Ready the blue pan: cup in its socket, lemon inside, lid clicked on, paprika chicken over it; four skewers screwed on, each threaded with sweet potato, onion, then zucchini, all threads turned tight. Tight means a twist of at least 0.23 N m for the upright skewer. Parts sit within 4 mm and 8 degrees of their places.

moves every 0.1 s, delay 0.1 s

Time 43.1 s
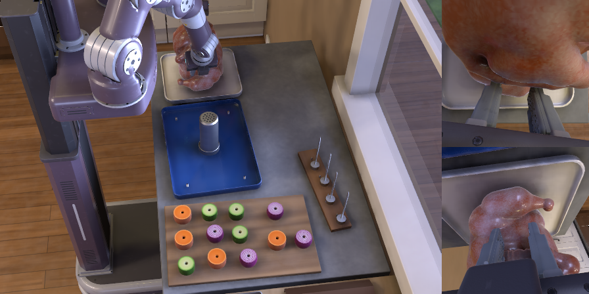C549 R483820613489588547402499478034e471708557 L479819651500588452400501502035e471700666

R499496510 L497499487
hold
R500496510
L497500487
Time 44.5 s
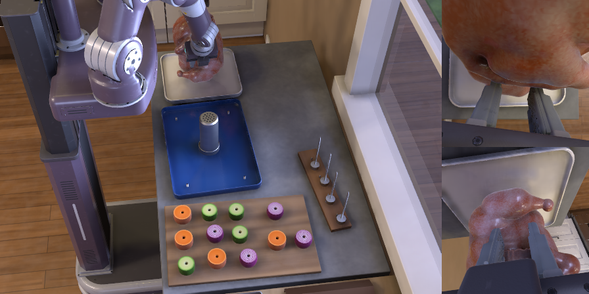C549 R484806611489588547402499478034e471693553 L480805649500588453400501502035e471685661

R511464487 L508468464496500501500
R512468483503497499500 L509471460
R511471480 L509473457
R510474477 L508477455496500500500
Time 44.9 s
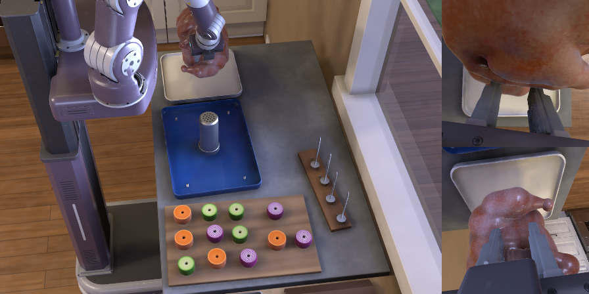C549 R489794600489588547403499477034e473682545 L485793638500588453400501501035e473673651

R510477476503497499500 L507479454
R509480476 L506482454496500501500
R508483478502496499500 L505484456496500501500
R506486482 L503487460
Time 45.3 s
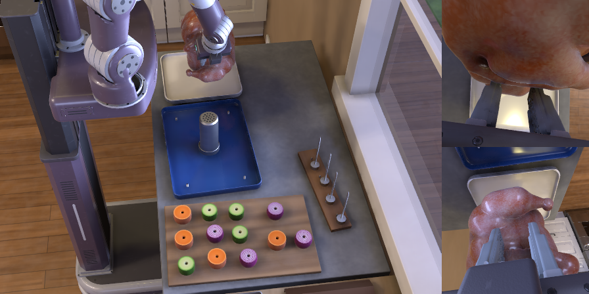C549 R493787586488587547403500477034e474675536 L489786624501588453400501500035e476666640

R504489486 L502490464
R502491492 L500492470
R500493497 L499494475
R499494503 L498495481
